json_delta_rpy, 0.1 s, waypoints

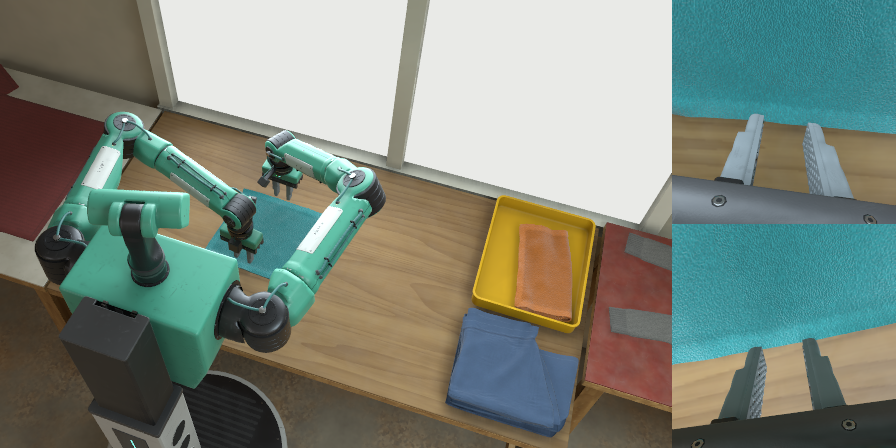R 649 -52 56, -1 1 -100, 6 100 1, 30. L 401 -32 55, 0 1 -100, -12 -99 -1, 32. Base. Camera -609 -608 1780, 56 17 -81, 33 -94 3

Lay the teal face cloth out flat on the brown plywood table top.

{"right": {"position": {"x": -0.6, "y": 2.5, "z": -30.9}, "rotation": {"roll": 0.1, "pitch": 0.0, "yaw": 0.0}}, "left": {"position": {"x": 0.3, "y": -1.7, "z": -29.5}, "rotation": {"roll": -0.4, "pitch": -0.1, "yaw": 3.0}}, "base": {"forward": 0.0, "left": 0.8, "turn_left": 0.0}}
